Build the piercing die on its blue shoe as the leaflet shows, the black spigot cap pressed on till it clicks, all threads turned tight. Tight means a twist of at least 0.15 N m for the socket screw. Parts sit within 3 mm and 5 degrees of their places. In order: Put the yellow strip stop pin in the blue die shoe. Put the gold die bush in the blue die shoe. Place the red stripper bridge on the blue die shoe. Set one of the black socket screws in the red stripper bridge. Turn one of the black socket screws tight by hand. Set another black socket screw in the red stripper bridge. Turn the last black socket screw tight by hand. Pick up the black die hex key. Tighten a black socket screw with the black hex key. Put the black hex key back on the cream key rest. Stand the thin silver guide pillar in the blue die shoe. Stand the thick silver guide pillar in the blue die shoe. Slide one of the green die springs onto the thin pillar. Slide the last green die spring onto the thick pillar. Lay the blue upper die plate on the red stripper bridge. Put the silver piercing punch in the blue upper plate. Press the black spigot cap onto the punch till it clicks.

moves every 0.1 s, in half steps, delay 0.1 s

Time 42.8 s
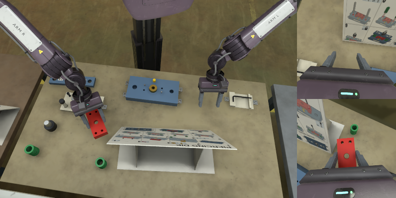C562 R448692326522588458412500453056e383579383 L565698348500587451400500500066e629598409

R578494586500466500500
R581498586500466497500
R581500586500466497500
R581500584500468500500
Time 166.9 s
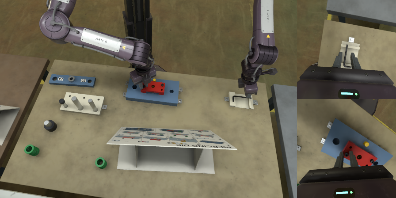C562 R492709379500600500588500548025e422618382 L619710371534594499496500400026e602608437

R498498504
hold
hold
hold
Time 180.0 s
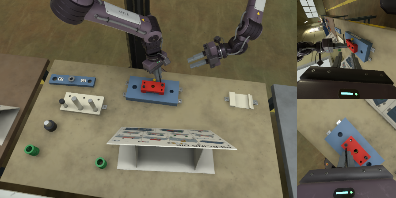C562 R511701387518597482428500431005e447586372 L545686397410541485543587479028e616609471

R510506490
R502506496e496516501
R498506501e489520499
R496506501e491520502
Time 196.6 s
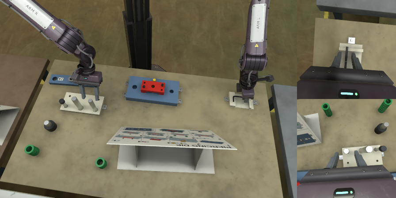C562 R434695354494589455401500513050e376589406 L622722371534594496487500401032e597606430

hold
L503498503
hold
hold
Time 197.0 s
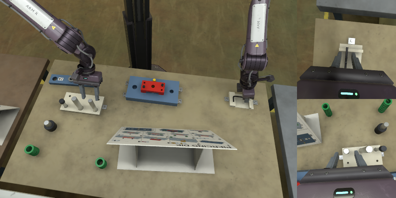C562 R434695354494589455401500513050e376589406 L622722371534594496487500401032e597606430

R500514497 L494484505
R499530493 L489470506
R498536491 L490466503
R498536488 L490470503
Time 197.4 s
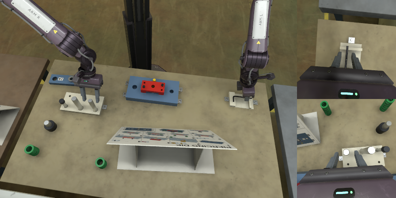C562 R434700353494589455401500513050e378590404 L621718372534594496487500401032e599604431

R498532491e515516483 L493480504
R501526494e511518488
R500514497
hold
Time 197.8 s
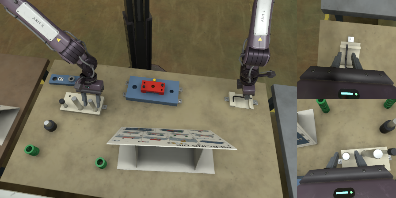C562 R433707351494589455401500513050e380593401 L619715372534594496487500401032e601601432

hold
R500498503500500500460
R500498503500500500460
R500498503500500500460
R500498503500500500460
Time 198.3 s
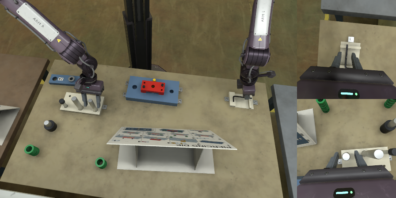C562 R433707351494589455401500513045e381593401 L619714372534594496487500401032e601601432

R498498501500500500470
hold
hold
hold
hold
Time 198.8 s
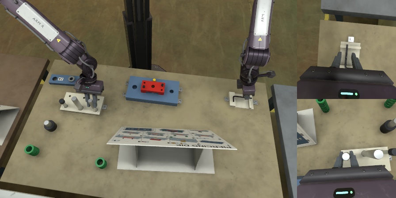C562 R433707351495589455401500512019e380593401 L619715372534594496487500401032e601601432

hold
R500482503 L485482517497516497508
R501466502 L467466532498532494500
R503456503497498500500 L452448549496540493500
R505454506497492500500 L442438558496544493500
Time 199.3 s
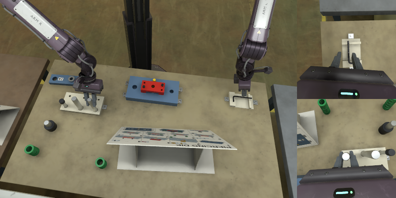C562 R433702350495589455401500512019e379592402 L614710376535593489471500404040e605597436

R523450509500480500500 L440434559498542494500e541464562
R544452513500470500500 L440432557498542494500
R572456519500466500500 L439434555496542493500
R593462525500468500500 L438438553495542494500e523482566
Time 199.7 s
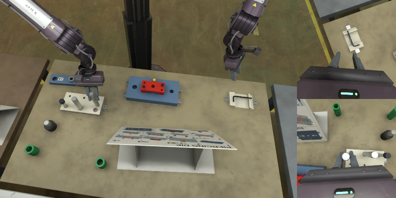C562 R440692353502589454400500495019e376589406 L601694388534590475442500419040e615587451

R601468529500472500500 L444452548495546494500e522496575
R604472529500474500500 L455470539495548494500e518504576
R605476531500476500500 L471500521495544497500e512514568
R602480530500478500500 L485520504495538497500e509518552
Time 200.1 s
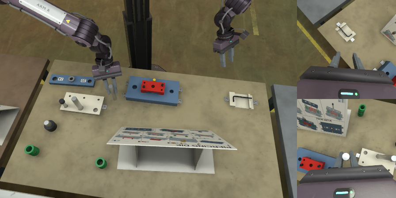C562 R463686358512589456404500474019e383590397 L589686397527588460418500443040e620585467

R604482529500480500500 L496518501496522498500
R604486529500480500500e590504437 L500506500497508500500
R602490530500480500500e593504443
R601492531500478500500e594510457
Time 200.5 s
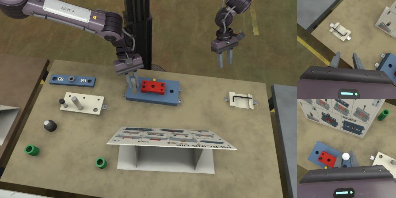C562 R486683364519589459409500459019e401591383 L588689397522586455410500456040e621588475

R602496533499478498500e593512465
R602502533499478498500
R601510531500474500500
R598518531500472500500
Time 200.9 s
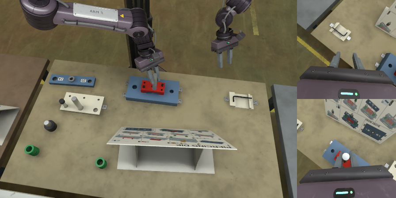C562 R509684371525589462418500443019e422594374 L588689397522586455410500455040e621588476

R587532527499468498500 L498500501
R570544523499466498500
R541548516502470499500
R516542510502478499500
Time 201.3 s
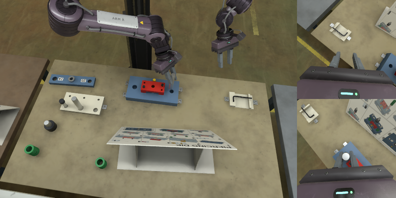C562 R528692376534589469433499425019e437599373 L589689397522586455410500455040e621588476

R501524502499488498500
R496506501
Re504494499
hold
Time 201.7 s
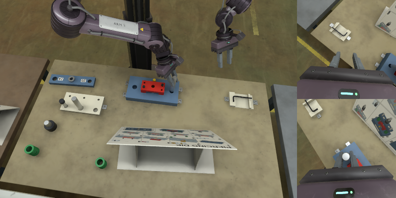C562 R529697377536589472439500421019e438601374 L588689397522586455410500455040e621588476

hold
hold
hold
R494498499 L496498501
R493498501 L493496501
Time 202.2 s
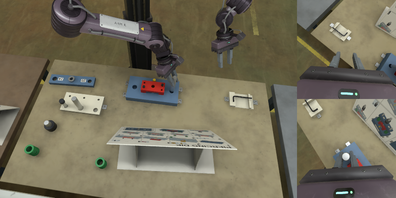C562 R529697377536589472439500421019e439600374 L589689397522586455410500455040e621588476

hold
hold
hold
R498502501
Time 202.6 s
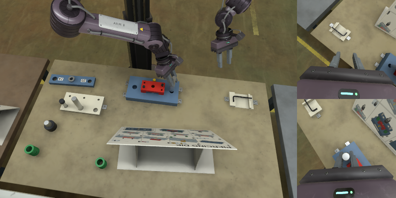C562 R528697377536589472439500421019e438600374 L588689397522586455410500455040e621588475

R498510501
R498514501501500502500
R496514501
R496514501
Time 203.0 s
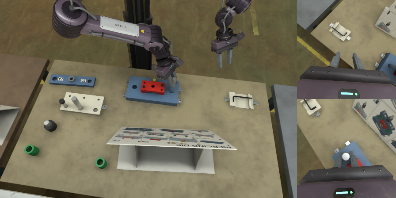C562 R529700376535589473439500421019e439602374 L588689397522586455410500455040e621588475

R496520501
R496524501
R496524501
R496514501
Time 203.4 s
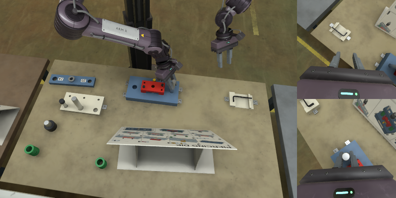C562 R529705377536589473439500421019e440604374 L588689397522586455410500455040e621588475

R496504501500500500500
hold
hold
R496502501500500500526
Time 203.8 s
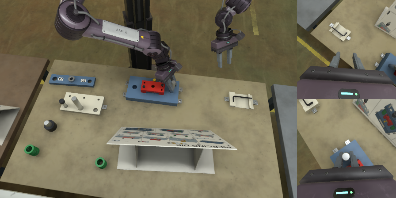C562 R529706377536589473439500421019e440605375 L588689397522586455410500455040e621588475

hold
hold
hold
hold
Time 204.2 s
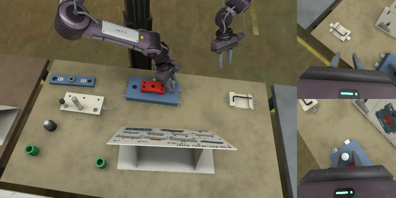C562 R528707376536589473439500421042e440605375 L588689397522586455410500455040e621588475

hold
hold
hold
R498498501
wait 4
R500498503
hold
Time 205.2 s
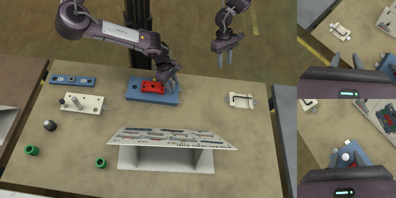C562 R528707376536589473439500421045e440605375 L588689397522586455410500455040e621588475

hold
hold
R486474509
R477448516
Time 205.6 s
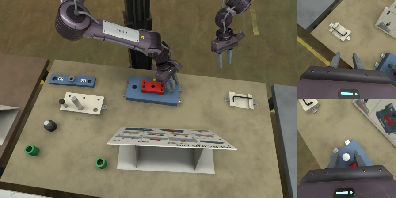C562 R528706377536589473439500421045e440605375 L588689397522586455410500455040e621588475

R471440516500508500500
R465446513500518500500
R448454506500528500500
R429466496500534500509e462484500
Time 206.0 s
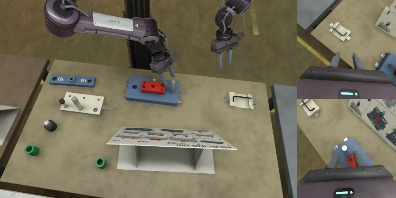C562 R521694380533589470432500427045e434601374 L588689397522586455410500455040e621588475

R409474487500536500500e443484506
R392480482501534502500e423486514
R385488480501532502500e416484520
R387492479498528501500
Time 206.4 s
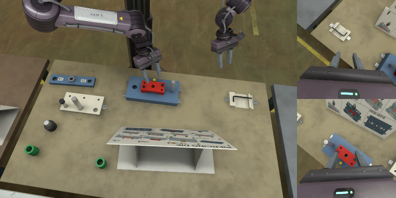C562 R501688377524590463415501447054e421597375 L588689397522586455410500455040e621588475

R389494477498526501500
R390494476500524500500
R389496477501522502500
R389496477500522500500 L498500501
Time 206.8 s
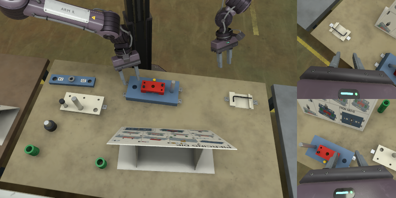C562 R476687371516590459407500464054e399593384 L588689397522586455410500455040e621588475

R389498477500524500500
R387498476500524500500
R390500476500524500500
R390502476500526500500
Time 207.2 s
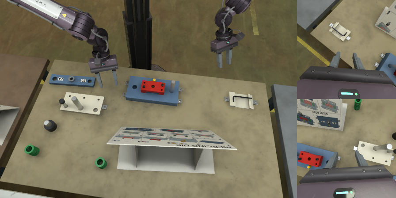C562 R452687366508590457402500482054e379589403 L588689397522586455410500455040e621588475

R390506476500528500500
R392510475500530500500
R400514476500534500500
R413520478500536500500
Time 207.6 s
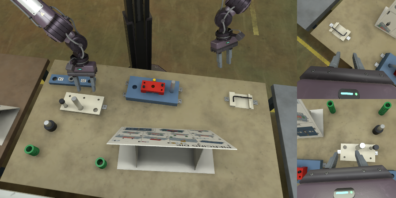C562 R428689360499590456400501504054e369587420 L588689397522586455410500455040e621588475

R438528484501536502500
R464530488500532503500
R485520494498518501500
hold
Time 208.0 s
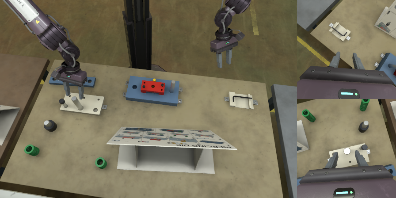C562 R416695356488590458404500528054e370587419 L588689397522586455410500455040e621588475

R500498503500502500500
hold
hold
R501498502
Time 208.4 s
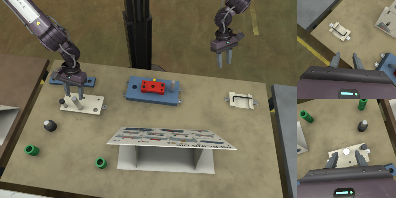C562 R416695356487590458405500530054e370587418 L588689397522586455410500455040e621588475

hold
R500506500
R497522497
R495534494e512504470
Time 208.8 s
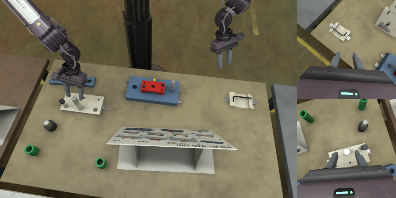C562 R416696356487590458405500530054e370587417 L588689397522586455410500455040e621588475

R495538491
R497534490
R498532494
R499520496
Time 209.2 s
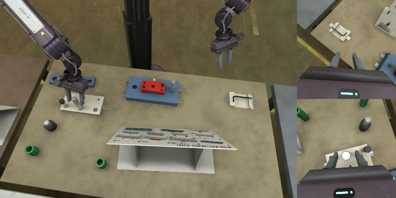C562 R415705353487590458405500530054e373589412 L588689397522586455410500455040e621588475

R498508501
hold
hold
R500498503500500500460
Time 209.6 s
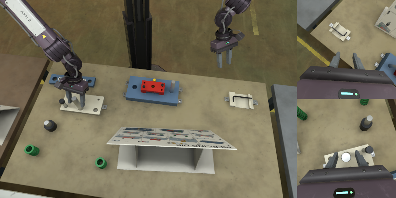C562 R415707353487590458405500530054e374590410 L588689397522586455410500455040e621588475

R501498502500500500460
R500498500500500500460
hold
R500498503498500501461
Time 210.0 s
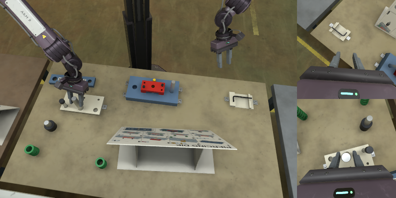C562 R415707353487590459405500530032e374590410 L588689397522586455410500455040e621588475

hold
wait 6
R503498503
hold
hold
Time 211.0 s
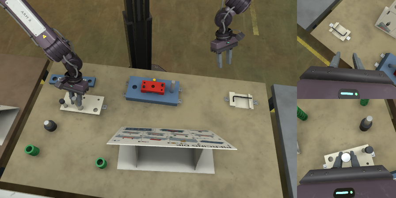C562 R415707353487590458405500530023e374590409 L588689397522586455410500455040e621588475

hold
R500482503
R500466503502498499500
R501456502
